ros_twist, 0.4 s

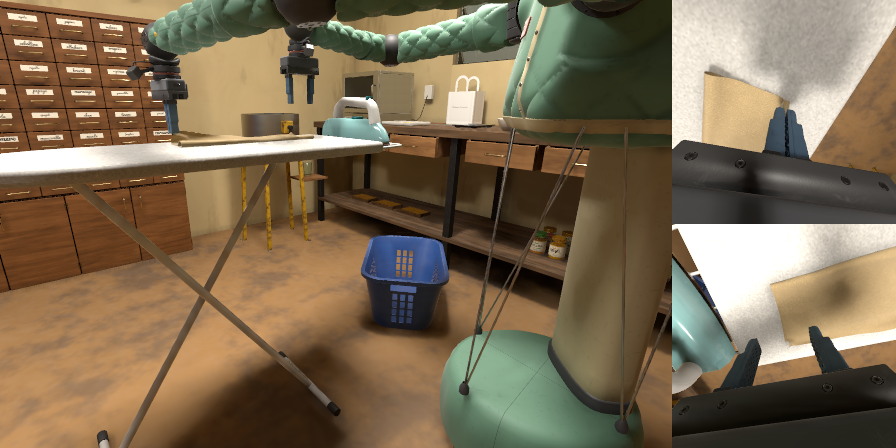R 745 -203 995, 1 0 -100, 71 71 0, 60. L 1035 40 920, 0 -1 -100, 79 -62 0, 2. Camera 483 986 981, 12 -94 -31, -99 -13 0

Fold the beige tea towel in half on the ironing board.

right_twist: {linear: {x: 0.000, y: 0.005, z: 0.000}, angular: {x: 0.00, y: 0.00, z: 0.00}}
right_gripper: {position: 0.060}
left_twist: {linear: {x: 0.019, y: -0.005, z: -0.046}, angular: {x: 0.00, y: 0.01, z: 0.03}}
left_gripper: {position: 0.000}
